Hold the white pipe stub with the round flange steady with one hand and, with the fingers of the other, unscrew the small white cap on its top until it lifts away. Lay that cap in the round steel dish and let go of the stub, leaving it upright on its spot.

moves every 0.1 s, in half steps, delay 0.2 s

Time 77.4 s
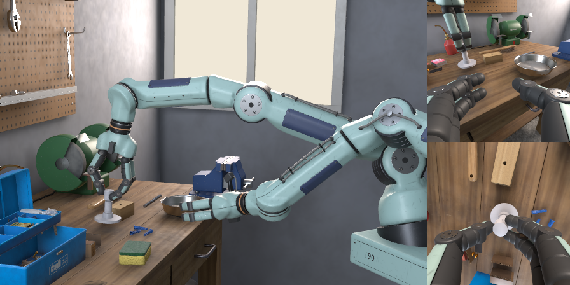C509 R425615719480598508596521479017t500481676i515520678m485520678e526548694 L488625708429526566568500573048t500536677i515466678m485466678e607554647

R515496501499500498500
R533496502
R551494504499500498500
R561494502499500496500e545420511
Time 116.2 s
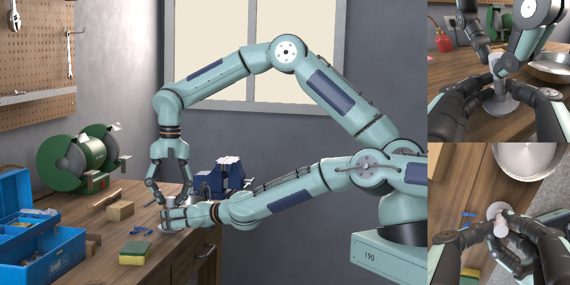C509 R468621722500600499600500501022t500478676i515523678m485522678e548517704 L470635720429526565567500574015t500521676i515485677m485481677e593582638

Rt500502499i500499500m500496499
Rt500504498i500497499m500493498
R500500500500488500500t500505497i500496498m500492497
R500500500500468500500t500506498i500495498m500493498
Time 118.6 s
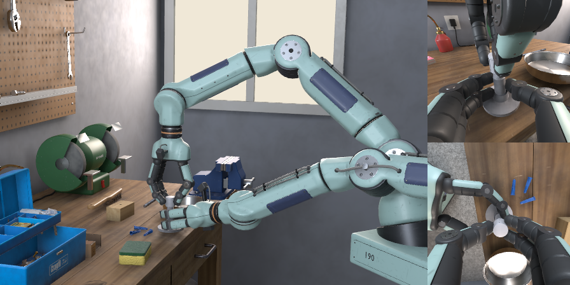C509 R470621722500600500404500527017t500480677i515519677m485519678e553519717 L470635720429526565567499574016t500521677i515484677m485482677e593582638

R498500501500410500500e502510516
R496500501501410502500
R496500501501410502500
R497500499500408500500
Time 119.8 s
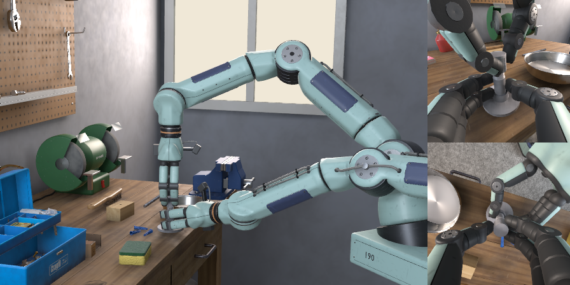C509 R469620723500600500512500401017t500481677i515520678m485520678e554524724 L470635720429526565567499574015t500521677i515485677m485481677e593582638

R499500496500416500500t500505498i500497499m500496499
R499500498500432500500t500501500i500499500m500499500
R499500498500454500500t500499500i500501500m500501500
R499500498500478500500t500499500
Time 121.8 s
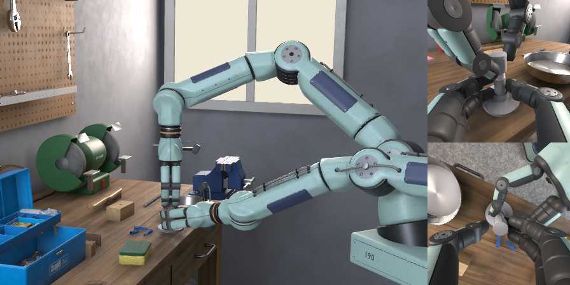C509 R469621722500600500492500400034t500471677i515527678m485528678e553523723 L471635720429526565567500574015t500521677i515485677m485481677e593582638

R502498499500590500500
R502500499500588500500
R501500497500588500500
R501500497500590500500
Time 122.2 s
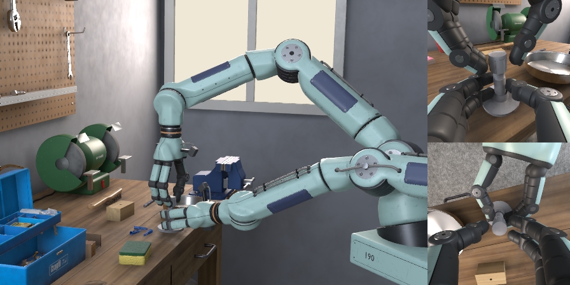C509 R469621722500600500434500425034t500471677i515527678m485528678e553522721 L471635720429526565567500574015t500521677i515485677m485481677e593582638

R502500499500590500500
R501500497500590500500
R501500497500588500500e500496494
R499498498500588500500
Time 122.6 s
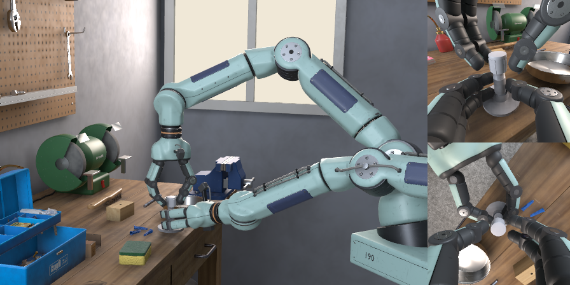C509 R469621722500600500402500481034t500471677i515527678m485528678e553520718 L471635720429526565567500574015t500521677i515485677m485481677e593582638

R500500500500590500500
R499500498500590500500
R501500497500590500500
R500498500500590500500
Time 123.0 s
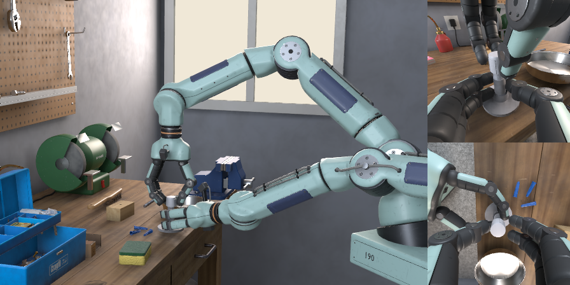C509 R469621722500600500410500544034t500471677i515527678m485528678e552519716 L471635720429526565567500574015t500521677i515485677m485481677e593582638

R499500498500588500500
R499500496500588500500 Li500519491
R499500498500590500500e497498493
R498498501500590500500
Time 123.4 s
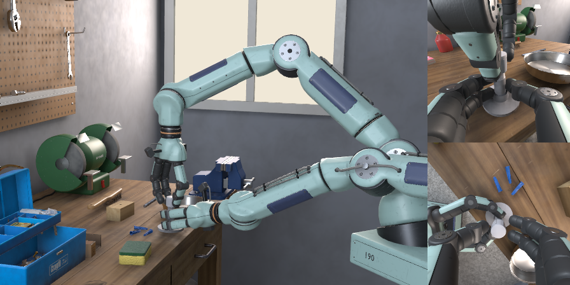C509 R469621721500600500455500589035t500471677i515527678m485528678e551518713 L471635720429526565567500574015t500521677i515485677m485481677e593582638

R498500501500588500500
R499500498500588500500
R500500500500590500500
R500500500500590500500
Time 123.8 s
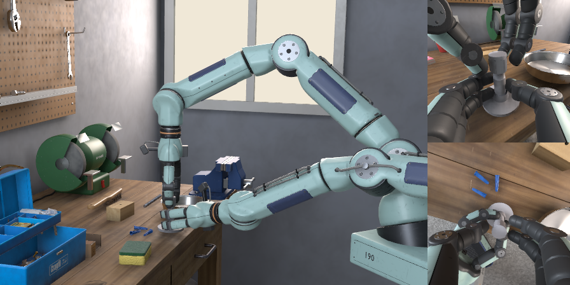C509 R469621721500600500517500598035t500471677i515527678m485528678e550518710 L470635720429526565567500574015t500521677i515485677m485481677e593582638

R498500501500590500500
R498500501500588500500e496498491
R500498500500588500500t500503499i500498500m500498500
R501500502502590499500t500506499i500495500m500496500
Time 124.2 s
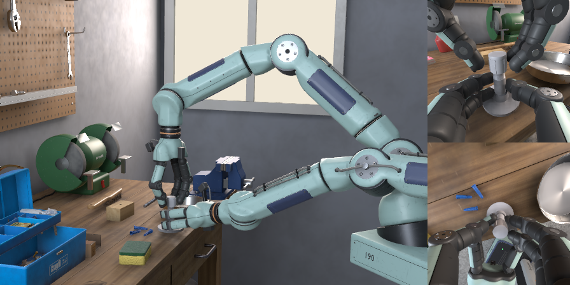C509 R468621721500600499573501568035t500471677i515527678m485528678e549517707 L470635720429526565567500574015t500521677i515485677m485481677e593582638

R500500500500586500500t500506500
R500500500500570500500i500495500m500496500
R501498502500550500500t500504500i500495500m500496500
R500500500500526500500t500505500i500495500m500496500
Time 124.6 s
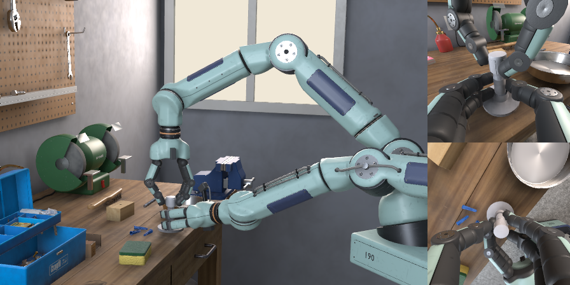C509 R469621722500600500599500515025t500477677i515523678m485524678e549516705 L470635720429526565567500574015t500521677i515485677m485481677e593582638

Rt500505500i500495500m500496500
Rt500502500i500501500m500501500
Rt500502499i500498499m500498499
Rt500505497i500495498m500496498
R500500500500484500500t500508497i500492498m500493498
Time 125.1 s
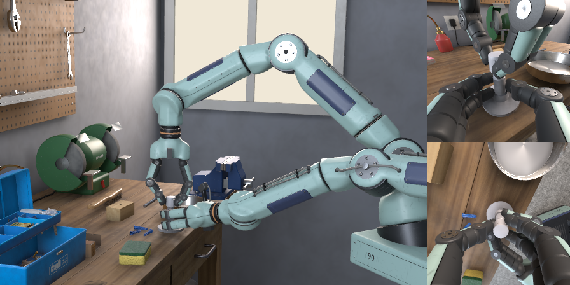C509 R469621722500600500600500504019t500480677i515521678m485523678e548516704 L471635720429526565567499574015t500521677i515485677m485481677e593582638

R499500498500462500500i500493498
R499498498500440500500i500493498e504504516
R499498498500424500500t500506498i500494498
R500498500500414500500t500507498i500493498
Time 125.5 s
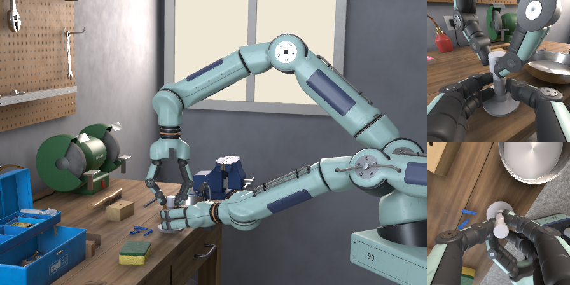C509 R468621721500600500596500528017t500481676i515519678m485521677e549517705 L470635720429526565567500574015t500521677i515485677m485481677e593582638

R501498497500412500500t500507497
R502498499501412502500
R502498499501412502500i500494498
R500498500500414500500
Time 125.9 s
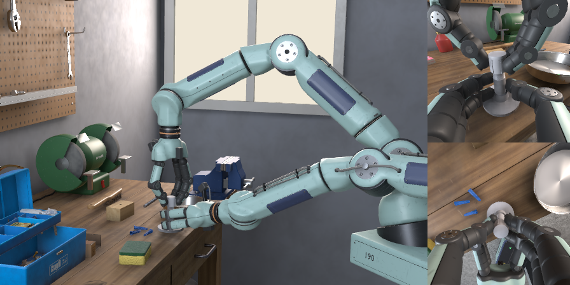C509 R469621721500600500562500579017t500481676i515519678m485521677e550517708 L470635720429526565567500574015t500521677i515485677m485481677e593582638

R502500499500414500500
R502500499500412500500e505504519
R503498501500412500500
R501498502500412500500
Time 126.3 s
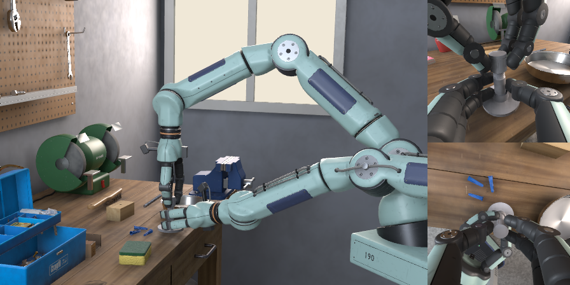C509 R469621721500600500503500600017t500480676i515519678m485521677e551518711 L470635720429526565567500574016t500521677i515485677m485481677e593582638

R501498502500412500500
R501498502500412500500
R501500502500414500500
R501500502500412500500
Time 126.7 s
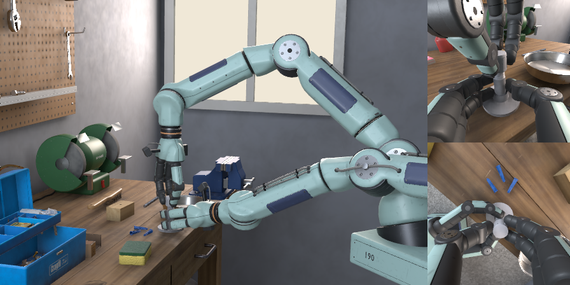C509 R469621721500600500443500582017t500480676i515518678m485520677e552518714 L470635720429526565567500574016t500521677i515485677m485482677e593582638

R501498502500412500500
R499498503500412500500e503508518
R499498503500412500500
R499498503500412500500
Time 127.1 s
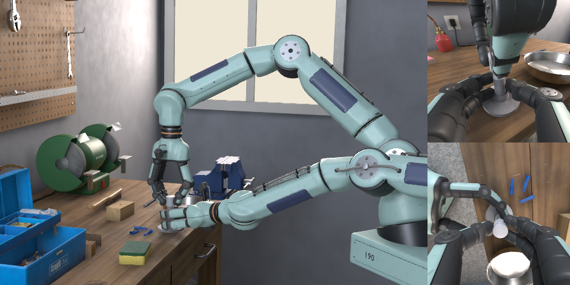C509 R470621721500600500406500533017t500480676i515518678m485520677e552519716 L470635720429526565567499574016t500521677i515484677m485482677e593582638

R498498501500414500500
R498498501501414502500
R496498501501412502500
R497498503500412500500
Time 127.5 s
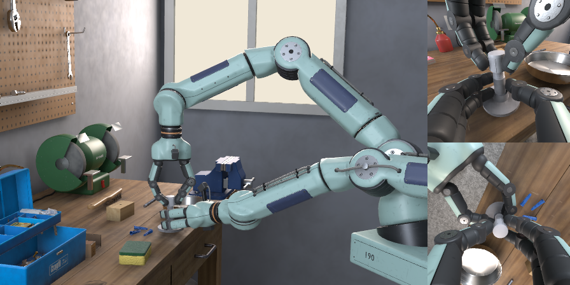C509 R470621722500600500404500471017t500480676i515518678m485520677e553520719 L470635720429526565567499574016t500521677i515484677m485482677e593582638

R496498501500412500500
R498498501500412500500e502510516
R498498501500412500500
R498498501500414500500
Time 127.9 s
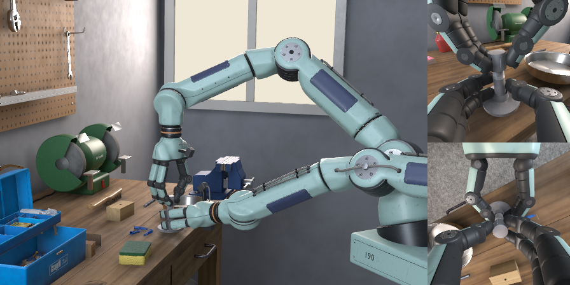C509 R469620722500600500441500420017t500480676i515518678m485520677e553521721 L470635720429526565567499574016t500521677i515484677m485481677e593582638

R496498500500414500500
R497498499500412500500
R500500500500412500500
R499498498500424500500
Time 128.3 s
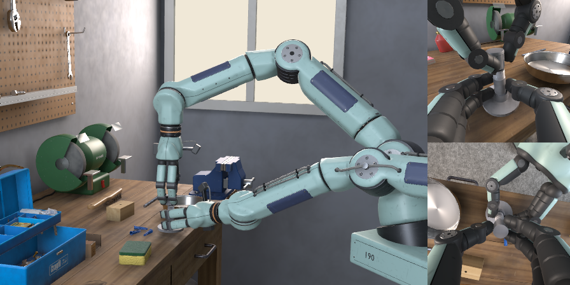C509 R469620722500600500500500400017t500480676i515518678m485520677e553523723 L470635720429526565567499574015t500521677i515485677m485481677e593582638

R499498498500440500500
R499492498500462500500
R500484500
R502476499i500496499m500496499
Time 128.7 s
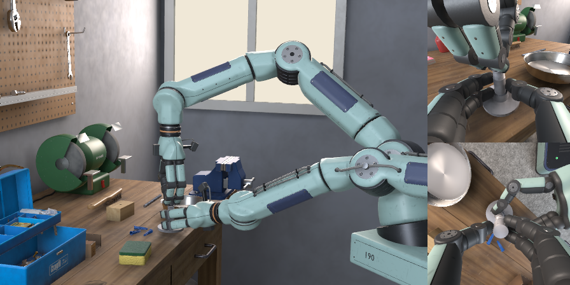C509 R469619722500600500543500410017t500480676i515518678m485520677e554523724 L470635720429526565567500574015t500521677i515485677m485481677e593582638

R507472497t500506498i500497499m500497499e511490502
R507478497
hold
R500498500
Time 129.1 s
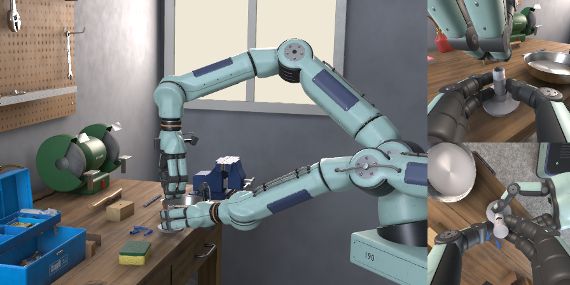C509 R470614722500600500544500410017t500480676i515519678m485521678e556521724 L471635720429526565567500574015t500521677i515485677m485481677e593582638

hold
hold
R510496520500502500500
R519494544500506500500
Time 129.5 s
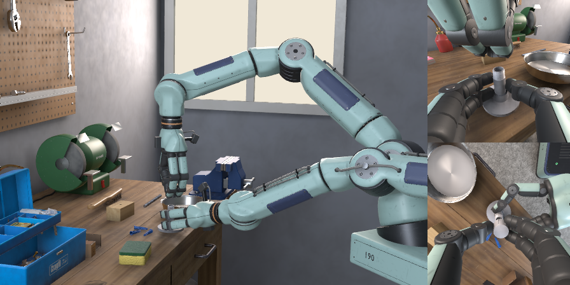C509 R470614722500600500544500410017t500480676i515519678m485521678e556521724 L471635720429526565567500574015t500521677i515485677m485481677e593582638

R526496578500508500500
R524500602498510501500
R520508614500512500500
R518518613500514500500
